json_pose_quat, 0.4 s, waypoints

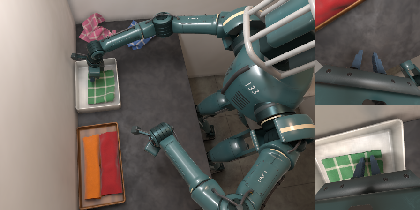R 668 -275 28, 24 1 -97, 1 -100 0, 17. L 424 123 134, 1 -13 -99, -64 -76 9, 29. Camera 511 372 1063, -12 -40 -91, -99 15 6
{"right": {"position": [0.668, -0.275, 0.028], "rotation": [0.003, -0.993, -0.005, -0.120], "gripper": 0.017}, "left": {"position": [0.424, 0.123, 0.134], "rotation": [0.061, 0.938, -0.339, 0.029], "gripper": 0.029}}

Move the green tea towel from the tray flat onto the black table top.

{"right": {"position": [0.668, -0.277, 0.024], "gripper": 0.021}}
